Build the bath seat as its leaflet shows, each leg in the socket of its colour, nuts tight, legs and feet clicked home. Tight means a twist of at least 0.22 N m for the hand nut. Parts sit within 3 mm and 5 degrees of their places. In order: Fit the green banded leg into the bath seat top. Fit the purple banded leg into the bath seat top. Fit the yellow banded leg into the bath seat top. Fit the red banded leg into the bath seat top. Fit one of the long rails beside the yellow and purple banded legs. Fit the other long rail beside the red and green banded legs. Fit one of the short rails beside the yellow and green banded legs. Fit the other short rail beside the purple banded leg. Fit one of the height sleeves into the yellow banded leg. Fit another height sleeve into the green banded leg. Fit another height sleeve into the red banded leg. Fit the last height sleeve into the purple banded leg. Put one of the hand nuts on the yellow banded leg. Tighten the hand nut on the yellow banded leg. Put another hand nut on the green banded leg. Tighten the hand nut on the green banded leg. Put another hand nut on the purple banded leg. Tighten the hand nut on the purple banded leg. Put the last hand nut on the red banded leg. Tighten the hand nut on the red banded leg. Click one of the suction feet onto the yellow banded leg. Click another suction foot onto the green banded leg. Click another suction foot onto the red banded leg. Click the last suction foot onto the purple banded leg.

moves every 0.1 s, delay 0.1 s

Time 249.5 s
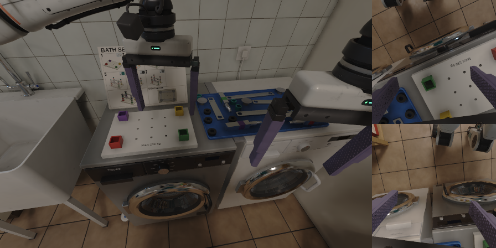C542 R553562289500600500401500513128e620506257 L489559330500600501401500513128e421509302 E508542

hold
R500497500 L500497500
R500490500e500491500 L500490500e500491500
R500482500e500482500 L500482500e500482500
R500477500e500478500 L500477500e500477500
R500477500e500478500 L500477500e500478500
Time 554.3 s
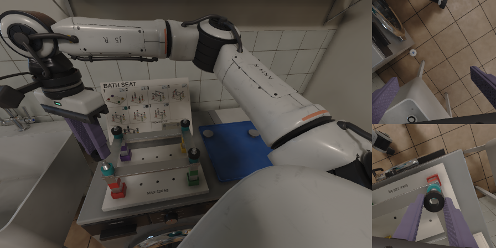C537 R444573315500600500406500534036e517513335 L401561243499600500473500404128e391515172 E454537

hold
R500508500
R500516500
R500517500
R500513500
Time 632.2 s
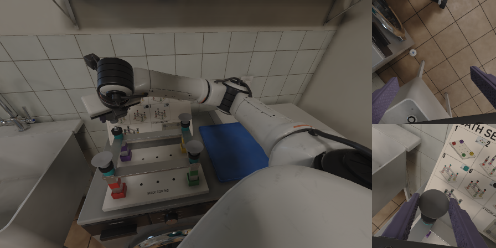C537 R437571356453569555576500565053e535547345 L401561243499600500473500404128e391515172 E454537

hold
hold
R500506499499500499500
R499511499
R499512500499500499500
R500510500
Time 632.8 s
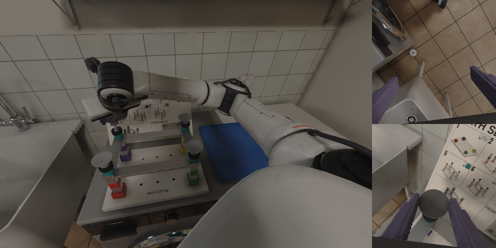C537 R437574356454570554576500565053e535548344 L401561243500600500473500404128e391515172 E454537

R500510500
R500510500
R500512500500500499500
R500513500499500499500
R501515500498500498500
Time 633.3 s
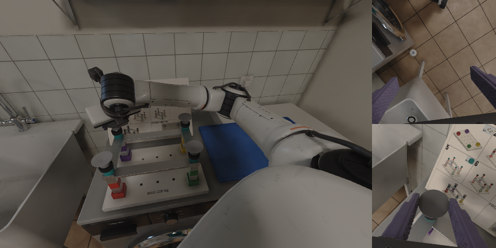C537 R436579356454570554576500565053e536551344 L401561243499600500473500404128e390515172 E454537

R500518500497500497500
R500519500
R500519500
hold
hold
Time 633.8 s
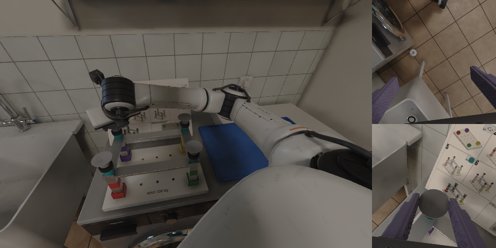C537 R436579356454570554577501564053e535551345 L401561243499600500473500404128e390515172 E454537

R500510500498500498500
R500502500499500499500
R500499500
R500497500500500500500
hold
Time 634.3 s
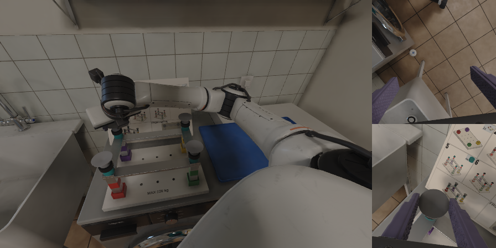C537 R437579355454571554577500564053e536551344 L401561243500600500473500404128e391515172 E454537

R500496500
hold
hold
R500496500501500500517
hold
R500496500501500501500
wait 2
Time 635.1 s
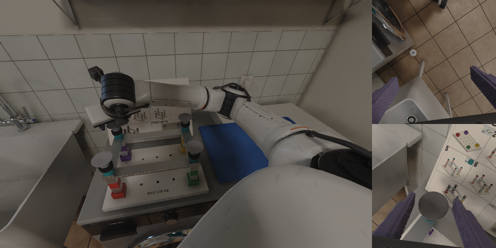C537 R437578356453570554577501564070e536550344 L401561243499600500473500404128e391515172 E454537

hold
R500496500
R500482500e496488501
R505469496e498483502
R515462488e502480502
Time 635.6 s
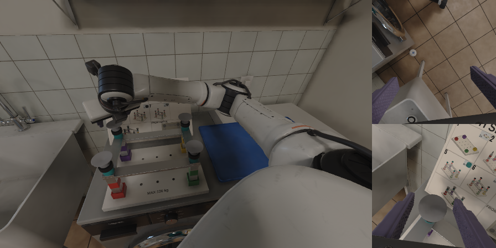C537 R437570355454570555577500564070e535546345 L401561243500600500473500404128e391515172 E454537

R524461481
R531465476
R535474474e513481501
R534482475e518476501
R529490478e518476500
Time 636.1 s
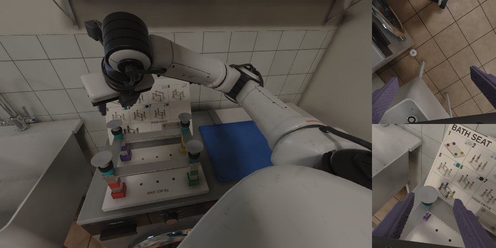C537 R454553342453569555576501565070e542535346 L401561243500600500473500404128e391515172 E454537

R523498483e515483499
R516502489e511489499
R507502495e506495500
hold
hold
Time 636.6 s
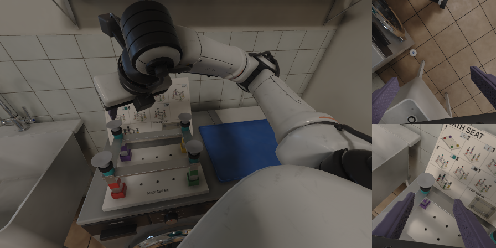C537 R461553337454570555577501564070e547530346 L401561243500600500473500404128e391515172 E454537

hold
hold
hold
hold
hold
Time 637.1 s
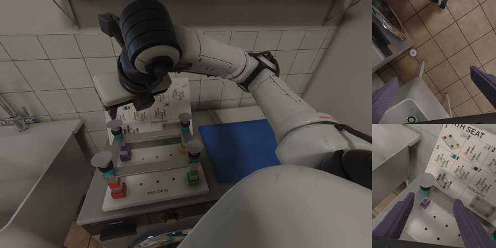C537 R460553337454570554577501564070e547530346 L401561243500600500473500404128e391515172 E454537

hold
hold
hold
hold
hold
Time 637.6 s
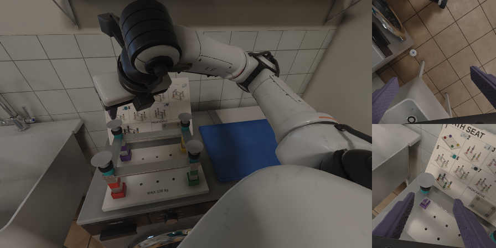C537 R460553337454570554577501564070e547530346 L401561243499600500473500404128e391515172 E454537

done
